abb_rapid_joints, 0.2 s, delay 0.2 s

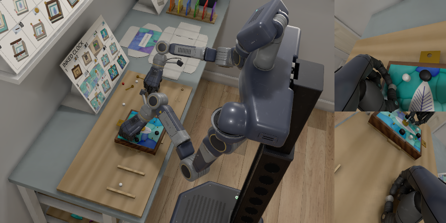R joints 59 50 -74 67 85 -82 -86, 477 -268 20, 0 0 -100, 9 100 0, 6, tips 17 32 107, 18 62 108, 6 43 74, -10 40 66, -21 39 59. L joints -26 22 -12 88 -32 -99 69, 480 58 55, 0 0 -100, -77 -64 0, 2, tips 18 -34 106, 19 -57 108, 7 -45 63, -10 -43 56, -22 -42 51. Torso joints 609. Base. Camera 95 982 1330, 16 -65 -74, -95 -30 6
T_ROB_R: MoveAbsJ [59.0,50.2,-74.2,66.7,84.8,-81.9,-85.6], vmax, fine, tool0;
T_ROB_R: g_MoveTo 5.9;
T_ROB_R: Set_thumb [17.3,31.8,106.6];
T_ROB_R: Set_index [17.7,62.3,108.2];
T_ROB_R: Set_middle [6.1,43.2,73.8];
T_ROB_R: Set_ring [-9.6,40.4,66.3];
T_ROB_R: Set_little [-21.4,39.3,59.4];
T_ROB_L: MoveAbsJ [-26.4,22.1,-11.5,87.8,-32.1,-98.5,69.5], vmax, fine, tool0;
T_ROB_L: g_MoveTo 2.0;
T_ROB_L: Set_thumb [18.3,-33.7,106.3];
T_ROB_L: Set_index [19.4,-56.8,108.1];
T_ROB_L: Set_middle [6.8,-44.6,62.8];
T_ROB_L: Set_ring [-10.3,-42.9,56.1];
T_ROB_L: Set_little [-22.0,-41.7,51.2];
Set_torso [608.6];
Set_base [0.0,0.0,0.0];

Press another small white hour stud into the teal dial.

T_ROB_R: MoveAbsJ [58.5,50.4,-74.1,66.1,85.0,-81.9,-85.8], vmax, fine, tool0;
T_ROB_R: g_MoveTo 1.8;
T_ROB_R: Set_thumb [17.2,32.8,105.7];
T_ROB_R: Set_index [18.6,57.4,108.3];
T_ROB_R: Set_middle [5.7,43.4,73.3];
T_ROB_R: Set_ring [-9.6,40.6,66.4];
T_ROB_R: Set_little [-21.5,38.9,59.6];
T_ROB_L: MoveAbsJ [-26.4,21.6,-11.5,85.9,-31.9,-96.9,70.5], vmax, fine, tool0;
T_ROB_L: g_MoveTo 0.0;
T_ROB_L: Set_thumb [19.8,-47.7,99.4];
T_ROB_L: Set_index [21.1,-43.8,99.5];
T_ROB_L: Set_middle [6.8,-44.6,62.7];
T_ROB_L: Set_ring [-10.7,-43.3,56.3];
T_ROB_L: Set_little [-21.6,-41.8,51.3];
Set_base [0.1,0.0,0.0];
